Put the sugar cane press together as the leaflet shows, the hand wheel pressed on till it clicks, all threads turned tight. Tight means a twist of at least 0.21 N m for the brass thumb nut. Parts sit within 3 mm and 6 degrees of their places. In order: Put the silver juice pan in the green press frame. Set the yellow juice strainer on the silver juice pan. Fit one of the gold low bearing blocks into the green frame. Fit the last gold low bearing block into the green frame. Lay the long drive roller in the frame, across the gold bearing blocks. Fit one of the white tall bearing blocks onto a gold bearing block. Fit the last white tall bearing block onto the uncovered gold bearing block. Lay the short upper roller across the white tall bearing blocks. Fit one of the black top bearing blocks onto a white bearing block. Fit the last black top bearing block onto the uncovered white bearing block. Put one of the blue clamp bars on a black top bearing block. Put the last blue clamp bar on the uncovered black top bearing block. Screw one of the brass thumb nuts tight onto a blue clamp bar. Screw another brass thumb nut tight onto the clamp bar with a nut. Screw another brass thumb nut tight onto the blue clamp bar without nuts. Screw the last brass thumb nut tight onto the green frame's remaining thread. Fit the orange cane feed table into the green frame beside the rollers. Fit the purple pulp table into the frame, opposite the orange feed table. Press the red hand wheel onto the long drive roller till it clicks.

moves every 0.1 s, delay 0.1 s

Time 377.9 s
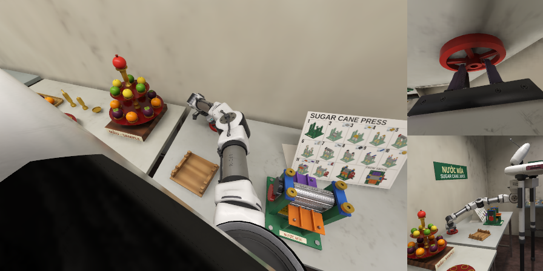C549 R521661419563577514479500598044e517586332 E534549

R500500500500500500460
R500500500500500500460
hold
R500500500500500500467
hold
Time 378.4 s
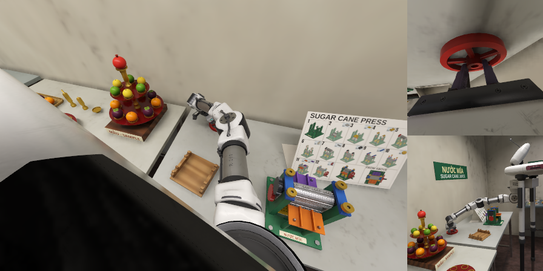C549 R521661419563577514479500598033e517586332 E534549

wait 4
R502488498500500501500e508486500
R506477493
R516469481502500504500
R525470467503500506500
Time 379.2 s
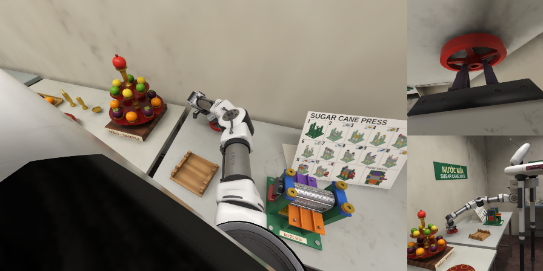C549 R522657418562577514478499598033e521581332 E534549

R533471458504500509500e577460470
R535474454504500511500e574462461
R536475453505500513500e571465452
R536475453505499514500e566470445
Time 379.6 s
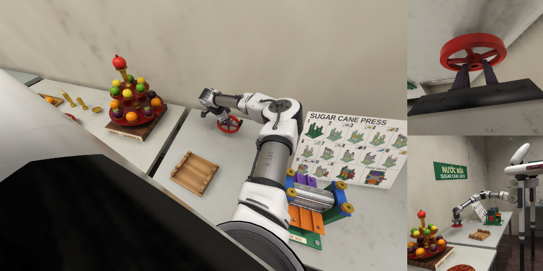C549 R533646403553583519478491597033e549566321 E534549

R536474453506499515500e562475437
R535474453506500516500e556480431
R534474453506500517500e550485424
R534474453507499517500e543490419
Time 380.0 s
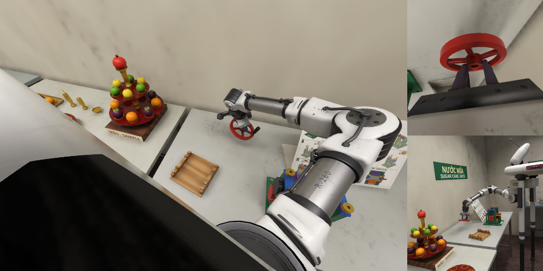C549 R547636383535590527480479596033e574556296 E534549

R534473454507499518500e536496414
R534473454507499519500e528503412
R534473454507499519500e520510412
R534473454508499519500e513519412
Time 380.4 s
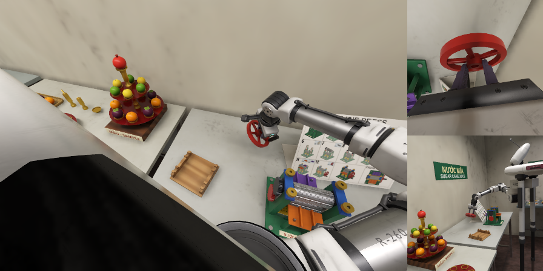C549 R561626364512593536485466593033e589553262 E534549

R534472454508499519500e505525418
R534472454507499520500e499530425
R534471454507499520500e493531433
R535471454507499519500e490534444
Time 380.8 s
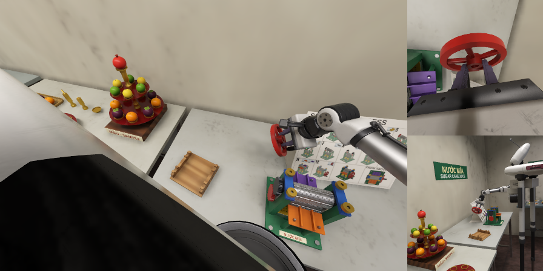C549 R574615345488588545495454589033e591563228 E534549

R535471453507499518500
R535470453507499518500e488527461
R536472453506499518500e488520470
R537472453506499517500e490516478
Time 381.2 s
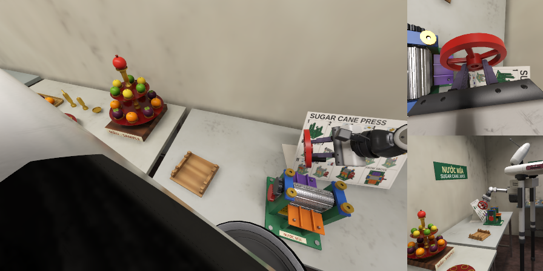C549 R588604326466578553506446584033e586575208 E534549

R537475452506499516500e491515482
R537482451506499515500e492516486
R534504456505499513500e493520490
R529530463504499511500e494526494
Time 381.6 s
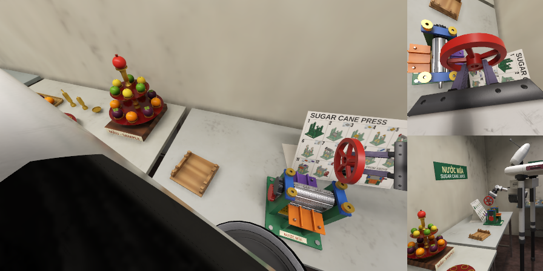C549 R602594306449564558517442580033e582581200 E534549

R523550470503499508500e494532497
R519559474501499506500e493533499
R514573479498499504500e493533501
R510574486498498503500e494531505
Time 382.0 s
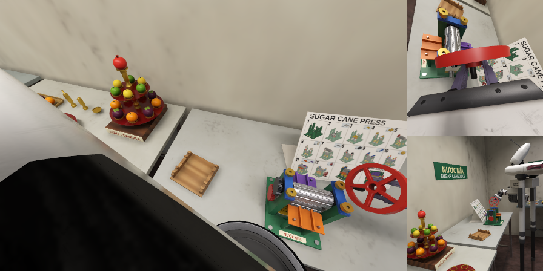C549 R614608292442553562525439575034e580593199 E534549

R506567490e495528507
R503561492499499500500e496525508
R502540496e497515505
R500518500
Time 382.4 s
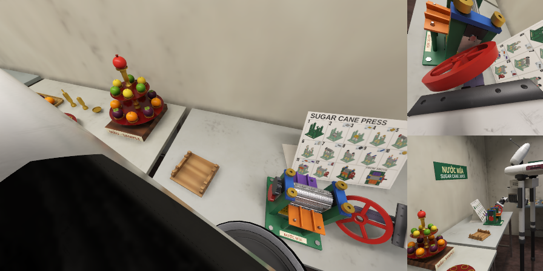C549 R617635286439551560526441576000e578604201 E534549

hold
hold
R500500500500500500500
hold
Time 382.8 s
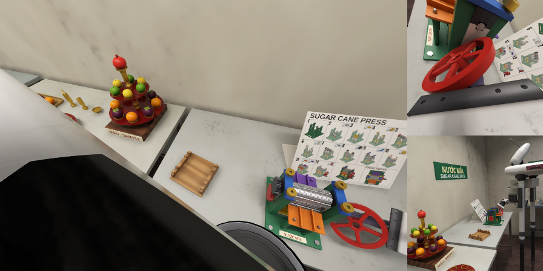C549 R618639285438551560525441577000e577606202 E534549

hold
hold
hold
hold
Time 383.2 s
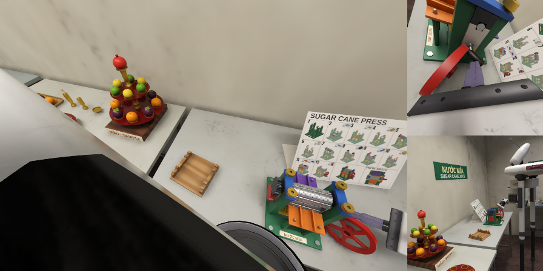C549 R618639285438551560525441577000e577606202 E534549

hold
hold
hold
hold
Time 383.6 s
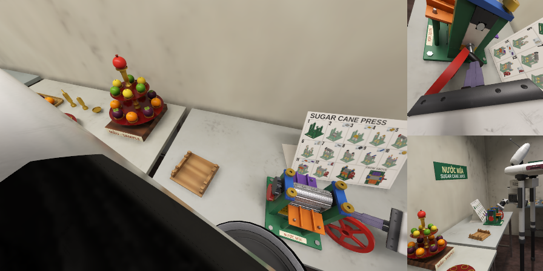C549 R618639285438551560526441577000e577606202 E534549

hold
hold
hold
R505494496
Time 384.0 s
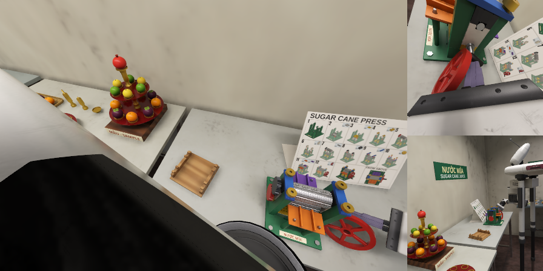C549 R618639285438551560526441577000e577606202 E534549

R510487491
R514482487
R515480485
R514482487e505486501
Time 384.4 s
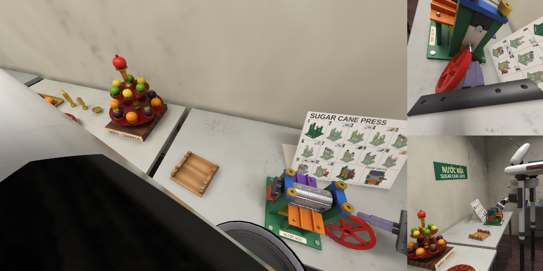C549 R621635282438551560525441577000e578603202 E534549

R511486490e505488502
R506492494e503492501
R502497498
hold
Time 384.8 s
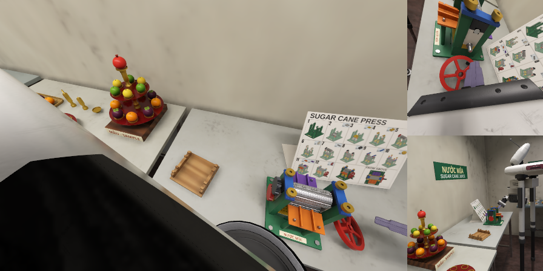C549 R625629278438551560526441577000e580599203 E534549

hold
hold
hold
hold
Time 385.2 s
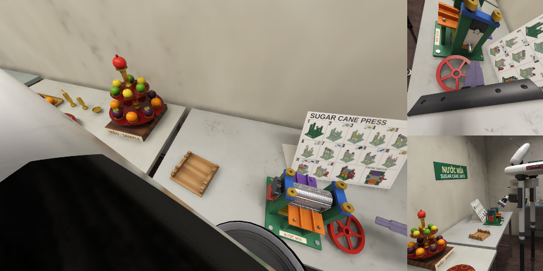C549 R625629278438551560525441577000e580599203 E534549

hold
hold
hold
hold
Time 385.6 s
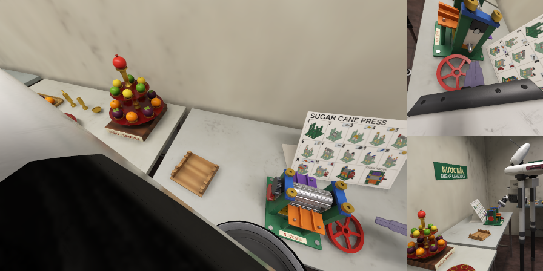C549 R625629278438551560525441577000e580599203 E534549

hold
B500499500
B501496500
B503491500
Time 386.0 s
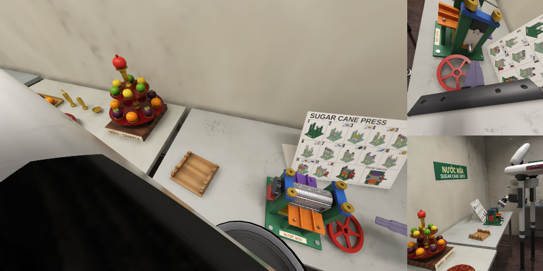C549 R625629278438551560525441577000e580599203 E534549

B505485499
B507479499
B509474499
B510469500
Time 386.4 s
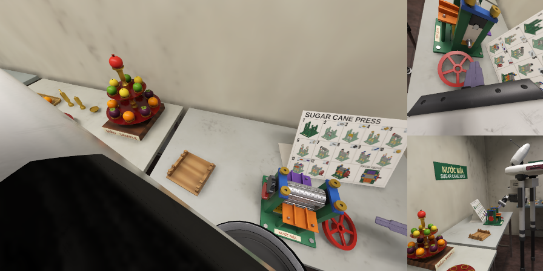C549 R625629278438551560525441577000e580599203 E534549

B511465500
B512462500
B514459499
B514457499
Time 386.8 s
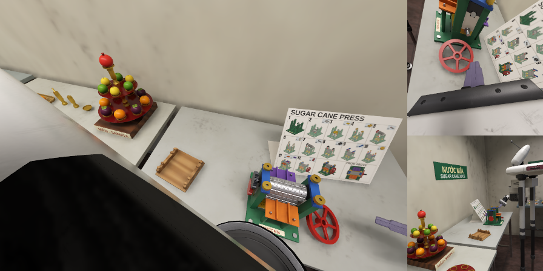C549 R625629278438551560525441577000e580599203 E534549

B515455499
B515455499
B515455499
B514456499
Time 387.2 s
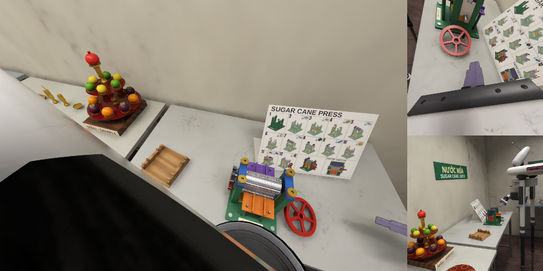C549 R625629278438551560525441577000e580599203 E534549

B514457499
B513460499
B512463500
B511467500
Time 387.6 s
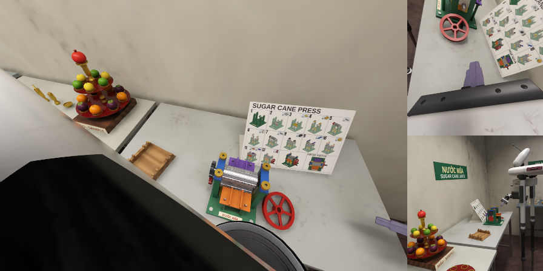C549 R625629278438551560525441577000e580599203 E534549

B510471500
B508475499
B506480499
B504486500
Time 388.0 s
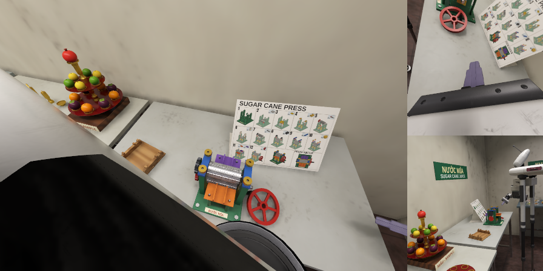C549 R625629278438551560526441577000e580599203 E534549

B503492500
hold
hold
hold
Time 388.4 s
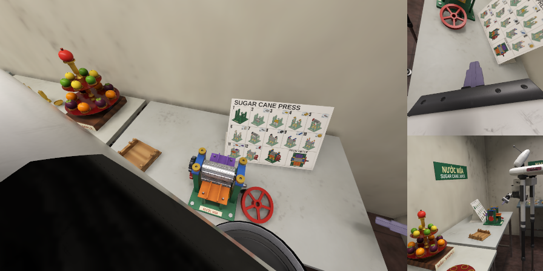C549 R625629278438551560525441577000e580599203 E534549

hold
hold
hold
R488502503502497500540
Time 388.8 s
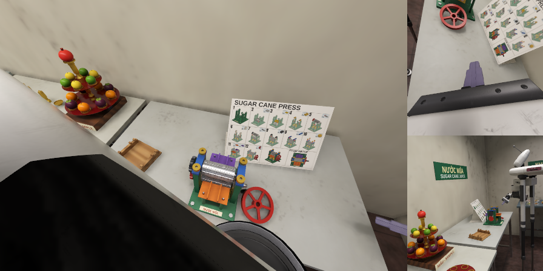C549 R625629278438551560525441577000e580599203 E534549

R475505507504493501540
R459510512506488502540e490518494
R449512514508485502540e490521495
R443514516509483502536e487525496
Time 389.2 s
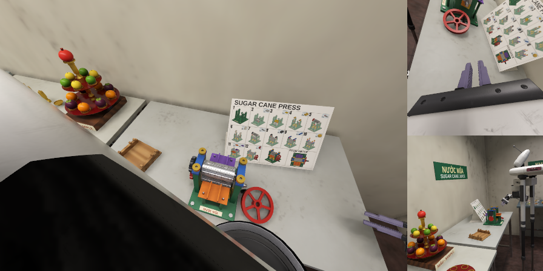C549 R616631281433548556519438576022e578603201 E534549

R442513515510483502500e488526499
R442513515510483502500e489525502
R442514515509483502500e489525505
R443514515509482502500e490525508
